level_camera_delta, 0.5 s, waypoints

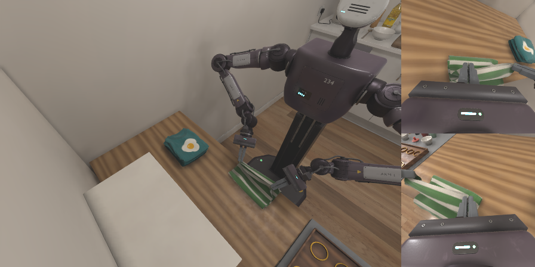R 183 836 551, -25 56 -79, -95 1 32, 2. L 314 827 395, -81 56 -16, -40 -34 85, 3. Base. Camera 1725, -2 75 66, 100 3 0

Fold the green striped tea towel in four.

R522532525485501507498 L529534519493501516499 B500500500
